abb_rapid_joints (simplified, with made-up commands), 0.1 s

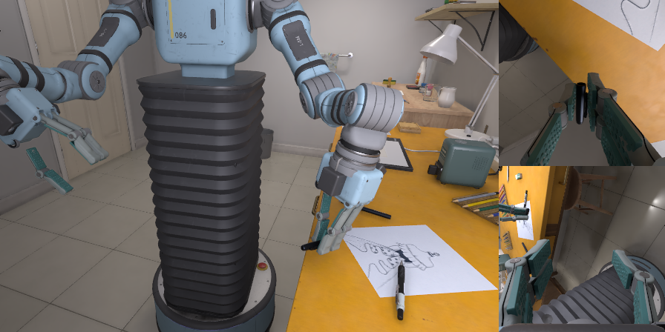R joints 49 1 60 47 -105 2, 513 -63 922, 0 69 -72, 20 -71 -68, 75. L joints 40 25 60 -150 103 124, 466 358 818, 1 -17 -98, 72 69 -11, 13. Torso joints 339. Camera 903 307 1130, -90 -17 -39, -20 98 2
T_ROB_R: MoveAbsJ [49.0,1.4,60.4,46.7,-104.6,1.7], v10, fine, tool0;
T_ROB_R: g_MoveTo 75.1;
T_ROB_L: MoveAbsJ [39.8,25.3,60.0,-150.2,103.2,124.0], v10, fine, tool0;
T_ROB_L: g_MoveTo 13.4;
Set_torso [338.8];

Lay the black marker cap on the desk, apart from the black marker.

T_ROB_R: MoveAbsJ [49.0,1.4,60.3,46.7,-104.6,1.7], v10, fine, tool0;
T_ROB_L: MoveAbsJ [42.6,24.9,49.8,-157.5,98.8,124.3], v500, fine, tool0;
T_ROB_L: g_MoveTo 0.0;
